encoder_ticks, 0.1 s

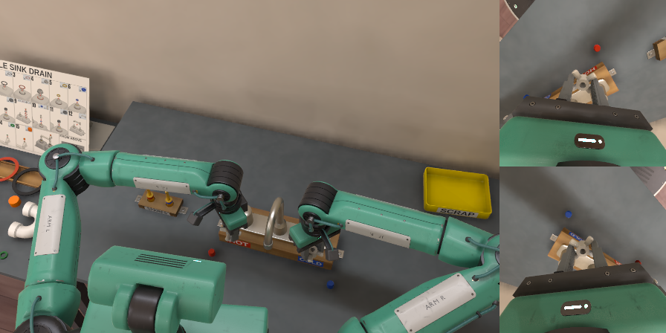R joints 118 61 -111 135 -78 84 -141, 403 -250 139, 1 0 -100, -54 84 -1, 33. L joints 95 14 -88 109 -84 92 -142, 449 -45 133, 0 0 -100, 84 54 0, 33. Torso joints 572. Base. Camera -222 -188 1260, 61 8 -79, 9 -100 -3
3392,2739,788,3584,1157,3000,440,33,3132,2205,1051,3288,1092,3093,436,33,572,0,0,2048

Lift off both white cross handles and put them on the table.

3336,2740,742,3621,1066,2946,479,23,3087,2210,1010,3322,1035,3058,462,23,571,0,0,2048
